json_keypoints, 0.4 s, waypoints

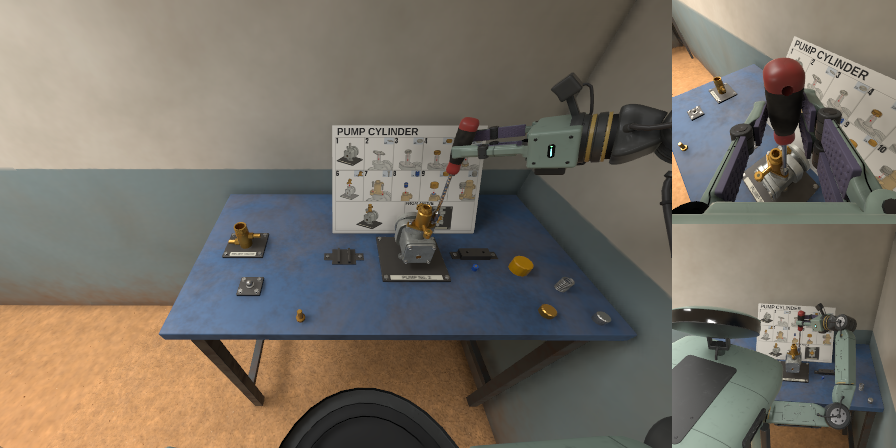R 705 -78 326, 37 85 -38, 91 -40 -1, 32. Base. Camera 235 24 533, 70 21 -69, 29 -96 0
{"arm": {"points": [660.8, -179.7, 372.2, 681.6, -67.5, 326.7, 729.2, -88.6, 326.3]}, "base": [0.0, 0.0, 0.000]}

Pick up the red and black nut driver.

{"arm": {"points": [662.2, -178.6, 364.1, 687.4, -68.4, 318.8, 726.1, -85.5, 318.4]}, "base": [-0.3, -0.1, 0.000]}
